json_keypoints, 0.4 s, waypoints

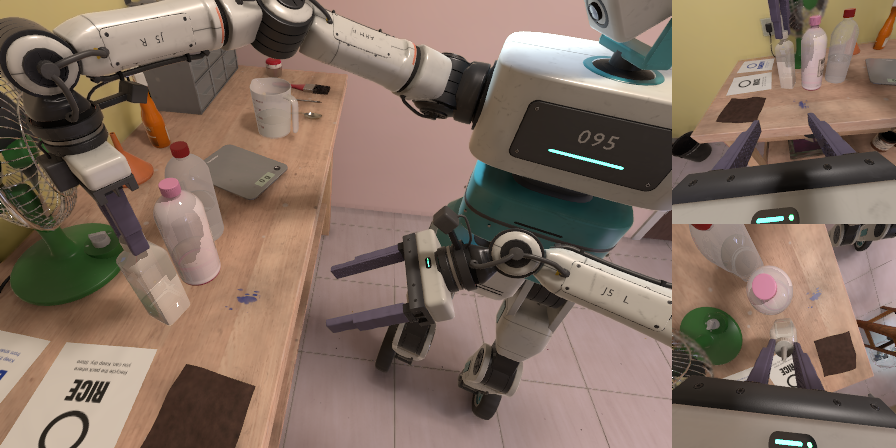R 507 -569 200, 0 0 -100, 28 96 0, 32. L 415 -267 128, 32 -80 -50, -93 -37 0, 87. Camera 708 -153 601, -65 -28 -71, -43 90 4
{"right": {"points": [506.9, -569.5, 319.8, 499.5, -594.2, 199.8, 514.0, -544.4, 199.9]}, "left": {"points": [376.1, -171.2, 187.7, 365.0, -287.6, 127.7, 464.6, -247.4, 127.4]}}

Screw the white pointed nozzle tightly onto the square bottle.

{"right": {"points": [506.1, -570.9, 311.6, 484.9, -579.1, 191.5, 527.7, -562.6, 191.6]}, "left": {"points": [377.0, -172.1, 187.2, 365.8, -288.4, 127.0, 465.4, -248.2, 126.7]}}
